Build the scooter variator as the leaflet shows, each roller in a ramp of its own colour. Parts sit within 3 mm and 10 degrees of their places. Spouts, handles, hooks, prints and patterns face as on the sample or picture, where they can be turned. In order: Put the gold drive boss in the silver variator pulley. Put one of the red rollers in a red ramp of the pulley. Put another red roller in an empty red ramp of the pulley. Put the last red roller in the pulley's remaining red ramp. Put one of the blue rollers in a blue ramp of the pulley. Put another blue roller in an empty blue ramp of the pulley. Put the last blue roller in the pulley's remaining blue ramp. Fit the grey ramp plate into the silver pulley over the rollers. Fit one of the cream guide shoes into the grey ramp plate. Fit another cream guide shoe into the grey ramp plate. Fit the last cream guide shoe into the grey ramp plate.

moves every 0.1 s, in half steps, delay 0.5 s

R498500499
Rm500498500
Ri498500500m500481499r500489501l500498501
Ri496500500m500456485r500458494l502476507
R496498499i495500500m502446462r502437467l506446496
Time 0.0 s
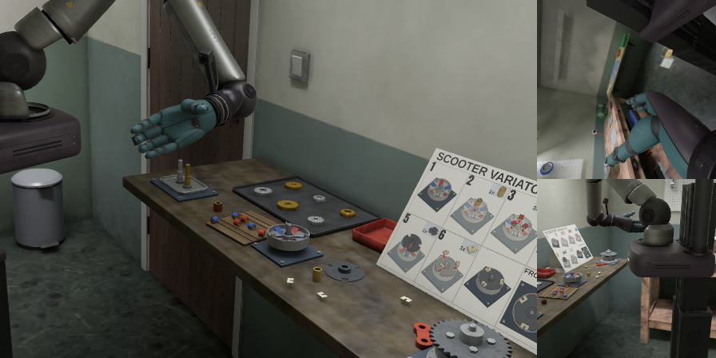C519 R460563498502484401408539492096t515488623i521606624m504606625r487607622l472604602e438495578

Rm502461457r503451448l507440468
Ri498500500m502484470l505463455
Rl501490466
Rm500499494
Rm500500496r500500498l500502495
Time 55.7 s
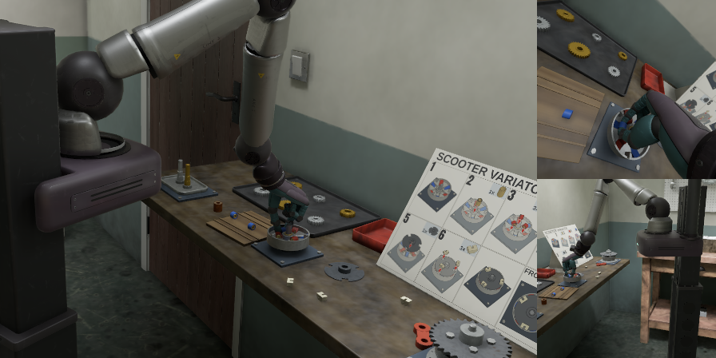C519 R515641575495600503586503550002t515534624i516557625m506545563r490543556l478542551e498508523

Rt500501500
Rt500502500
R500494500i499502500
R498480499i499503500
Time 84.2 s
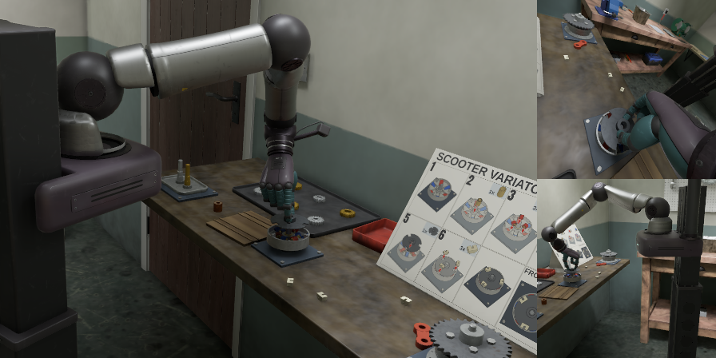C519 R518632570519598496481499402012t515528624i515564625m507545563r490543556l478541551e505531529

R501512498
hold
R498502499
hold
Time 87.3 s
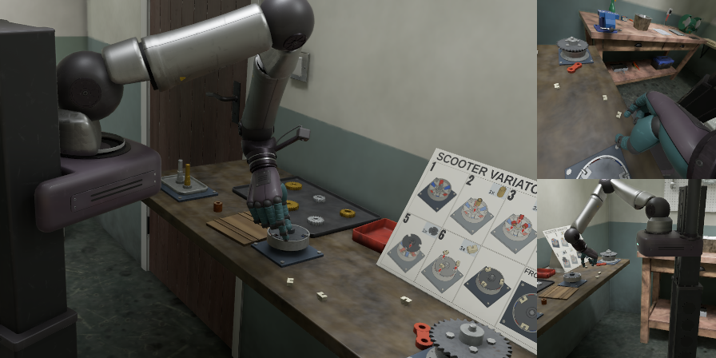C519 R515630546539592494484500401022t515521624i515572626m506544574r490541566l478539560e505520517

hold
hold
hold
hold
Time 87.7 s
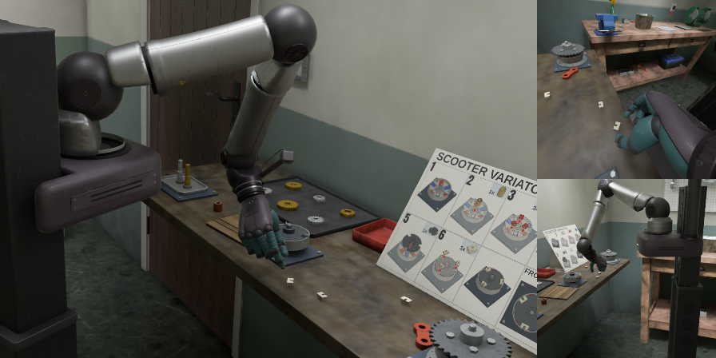C519 R513641534551586493487500401022t515521624i515572626m506544574r490541566l478539560e507527519

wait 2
R508506495t500502500i500497499
R516514491t501508499i501491498m500500499r500500499l501500499
R524526488t500502500i500497500m500500501r500499500l501500500
R525534486t500508499i500493499m500500498r500500499l500501498
R518534487t500501500i499500500m500500501r500500501l500501500
R509530493t500498501i499503501l500500501
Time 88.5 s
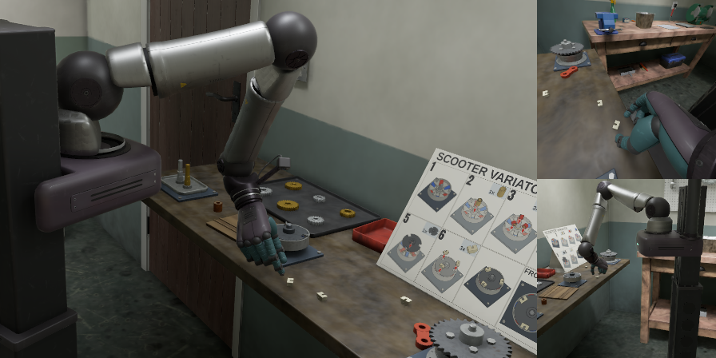C519 R513643533553585493487500401022t515521624i515572626m506544574r490541566l478539560e507529520

R503520497m500500501
hold
hold
hold
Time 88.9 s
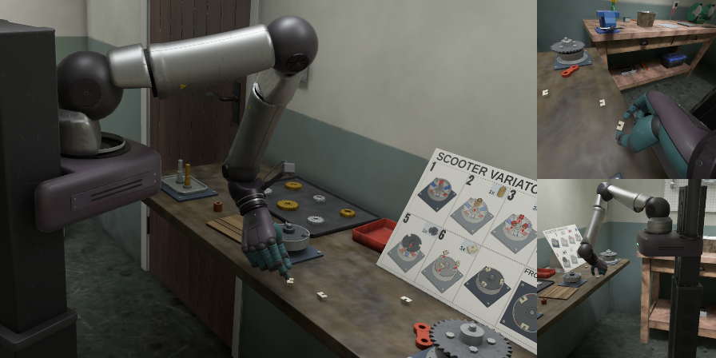C519 R516646532553585493487500401014t515526624i516567625m506543574r490540565l479539559e508531519

hold
Rt500507500i500493500
hold
Rt500507499i501492499
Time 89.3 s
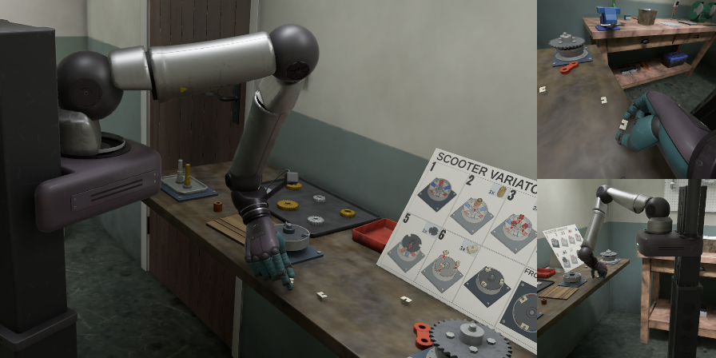C519 R518650531553585493487500401017t515525625i515569626m506543574r490540566l478539560e509534520

Rt500506500i501492500
Rt500502499i501496499
Rt500507498i501491497m500500499r500500498l501500498
Rt501513496i502487495m500500497r500500497l501500497
Rt501516495i502486495r500500497
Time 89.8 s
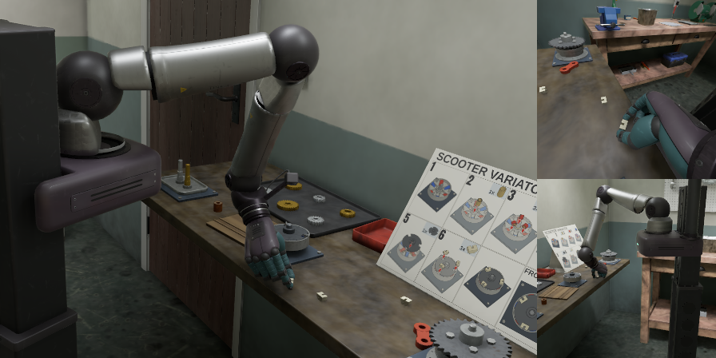C519 R518650531553585493487500401008t515530625i515564626m506543574r490540566l478539560e509534520

R499492497t501516495m500500497r500500497l501500497
R499480497m500500497r500500497
R498464499498502499500m500500497r500500497l501500498
R499446504498506499500m500500497r500500497l500500498
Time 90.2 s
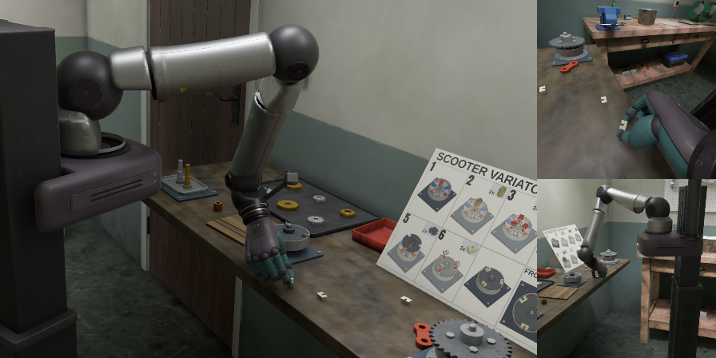C519 R518650531553585493487500401007t515530625i516561625m506543574r490540565l479539559e509534520

R503430516500510500500e490452486
R507412533500516500500m500500497r500501497l500501498e485444488
R514412561500520500500e485456505
R520424589500524500500m500500497l500501498
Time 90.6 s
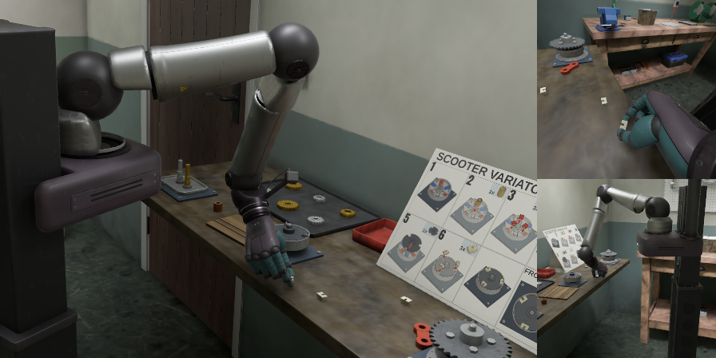C519 R518649531553585493487500401006t515532624i516561625m506544570r490540561l479539555e509533519

R526446614500528500500
R530470626500528500500m500501498r500501499l500501499
R528490626500526500500
R525502616500522500500
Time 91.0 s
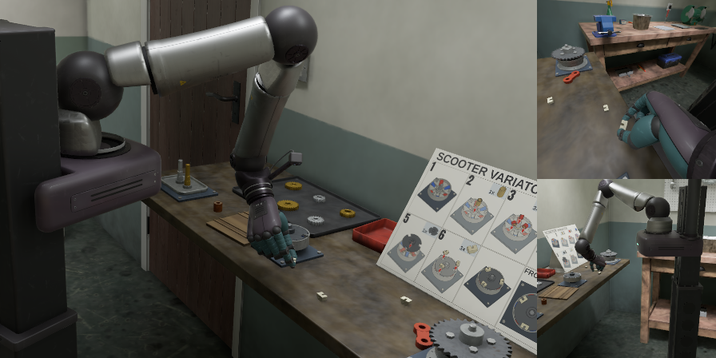C519 R518638534552585490481500402006t515532624i516561625m507544566r490541558l479540553e507526518

R521512593500518500500t502515495r499501499l500501500
R514520565501512498500
R507520537501508498500
hold
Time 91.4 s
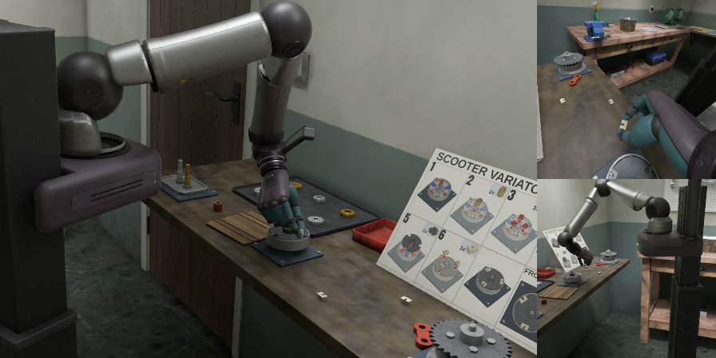C519 R522630548550585483469500405006t515532624i516561625m507544564r490541557l478541551e505525524

hold
hold
R500500500
hold
